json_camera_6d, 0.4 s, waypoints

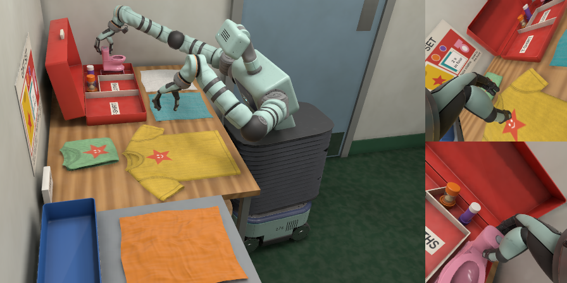R -521 -434 1972, -7 84 54, -96 9 -27, 30, tips 12 16 105, 17 58 105, 3 59 105. L -165 -124 1485, -7 83 55, 99 10 -3, 45, tips 13 -11 105, 18 -68 105, 4 -69 105. Base. Camera 1671, 7 -84 -55
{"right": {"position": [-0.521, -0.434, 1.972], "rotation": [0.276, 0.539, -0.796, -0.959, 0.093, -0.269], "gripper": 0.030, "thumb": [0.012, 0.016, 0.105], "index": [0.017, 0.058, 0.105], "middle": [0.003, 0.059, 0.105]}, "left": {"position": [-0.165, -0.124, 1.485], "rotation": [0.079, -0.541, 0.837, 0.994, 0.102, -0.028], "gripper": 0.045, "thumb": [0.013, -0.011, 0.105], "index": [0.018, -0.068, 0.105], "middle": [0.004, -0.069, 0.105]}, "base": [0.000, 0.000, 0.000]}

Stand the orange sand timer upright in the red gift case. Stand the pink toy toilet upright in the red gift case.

{"right": {"position": [-0.534, -0.428, 1.992], "rotation": [0.273, 0.545, -0.793, -0.959, 0.088, -0.270], "gripper": 0.015, "thumb": [0.014, 0.034, 0.101], "index": [0.017, 0.047, 0.102], "middle": [0.003, 0.053, 0.103]}, "left": {"position": [-0.165, -0.124, 1.486], "rotation": [0.079, -0.542, 0.837, 0.994, 0.102, -0.028], "gripper": 0.045, "thumb": [0.013, -0.010, 0.104], "index": [0.018, -0.068, 0.105], "middle": [0.004, -0.069, 0.105]}, "base": [0.000, 0.000, 0.000]}
